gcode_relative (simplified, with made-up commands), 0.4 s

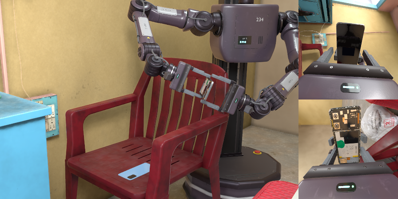R 413 -320 774, 25 90 -36, -2 -36 -93, 75. L 449 -308 767, -21 -91 36, 2 36 93, 95. Camera 1722 -757 1056, -96 16 -24, 17 99 0

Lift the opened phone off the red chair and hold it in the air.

T1 G91 G1 X0.4 Y2.3 Z-0.4 A0.0 B0.0 C0.0 S67.2
T2 G91 G1 X0.0 Y-0.2 Z0.0
